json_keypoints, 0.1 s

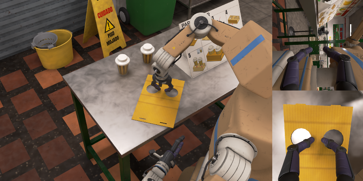R 438 -208 21, 5 -30 -95, -98 -18 0, 19, tips 0 -17 146, 0 18 146. L 241 31 -1, -16 -99 0, 0 0 100, 30, tips 0 24 146, 0 -22 146. Base. Camera 71 785 1126, 32 -61 -73, -89 -45 -1
{"right": {"points": [431.3, -172.4, 135.2, 456.7, -204.6, 20.8, 418.9, -211.7, 20.9], "thumb": [0.0, -17.2, 145.7], "index": [0.0, 17.9, 146.0]}, "left": {"points": [260.0, 149.4, -0.7, 240.5, 31.0, 24.1, 240.7, 31.0, -25.5], "thumb": [0.0, 23.7, 146.2], "index": [0.0, -22.4, 146.5]}, "base": [0.0, 0.0, 0.000]}

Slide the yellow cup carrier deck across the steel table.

{"right": {"points": [424.7, -159.4, 135.0, 434.4, -196.4, 20.7, 410.8, -195.2, 20.7], "thumb": [0.0, -10.1, 142.6], "index": [0.0, 7.1, 142.1]}, "left": {"points": [260.0, 149.4, -0.7, 240.5, 31.0, 24.3, 240.7, 30.9, -25.6], "thumb": [0.0, 23.8, 145.6], "index": [0.0, -22.8, 146.5]}}
